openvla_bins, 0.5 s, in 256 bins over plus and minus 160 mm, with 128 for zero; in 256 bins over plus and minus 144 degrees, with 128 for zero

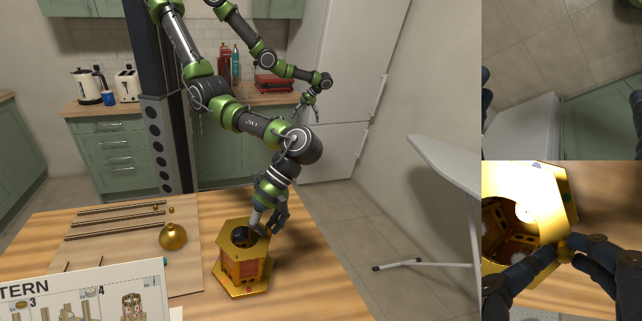R 67 174 583, -1 84 54, 87 -26 42, 12, tips 0 -14 146, 12 13 147, -12 16 147. L 390 -260 1386, -1 84 54, -95 -18 26, 126, tips 0 75 145, 12 -74 147, -12 -74 147. Base. Camera 1484, 1 -84 -54

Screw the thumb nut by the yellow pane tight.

128 128 128 128 128 128 0 128 143 118 128 117 122 128 112 121 128 128 128 128 128 128 255 128 128 128 128 128 128 128 128 128 128 128 128
